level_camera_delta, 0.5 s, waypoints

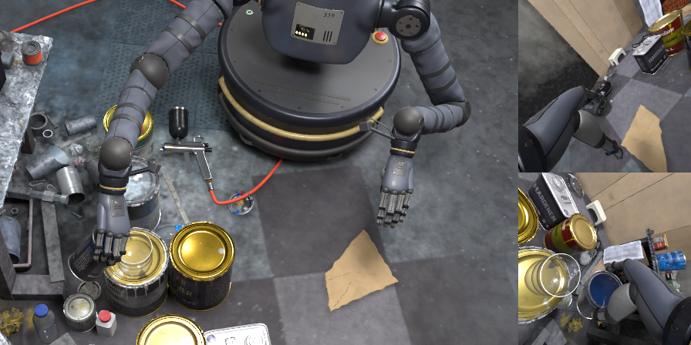R -195 1655 874, -39 90 -20, 41 -3 -91, 72, tips 15 6 125, 22 92 125, 4 93 125, -12 86 122, -28 88 109. L 473 1705 1044, -4 97 -25, 17 26 95, 96, tips 15 12 123, 21 -106 124, 4 -106 125, -13 -107 122, -28 -104 102. Camera 1976, 8 83 55, 100 -9 0

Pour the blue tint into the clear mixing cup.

R506493504491499522485t502552486i499470498m501483498r501494500 L500500500
